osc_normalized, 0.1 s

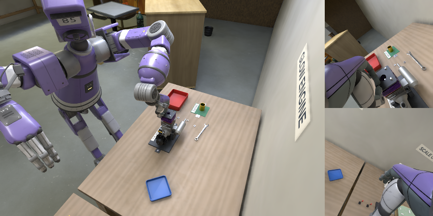R 446 -381 385, 0 0 -100, 100 0 0, 96, tips 15 -12 123, 21 106 124, 4 106 125, -13 107 122. L 475 89 157, 1 0 -100, 17 -99 0, 1, tips 17 -35 105, 19 -56 109, 7 -45 63, -11 -43 56. Base. Camera 876 -425 796, -46 58 -68, 79 61 -1

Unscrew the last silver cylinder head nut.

[0.000, 0.000, 0.000, 0.000, 0.000, 0.000, -1.00, 0.000, 0.000, 0.000, 0.000, 0.000, 0.000, 0.000, 0.000, 0.000, 0.000, 0.000, 0.000, -0.001, 0.002, 0.004, -0.001, 0.000, -0.153, 0.92, -0.001, 0.011, -0.002, 0.000, -0.008, -0.002, 0.000, 0.000, 0.000, 0.000, 0.000, 0.000, 0.000, 0.000, 0.000]
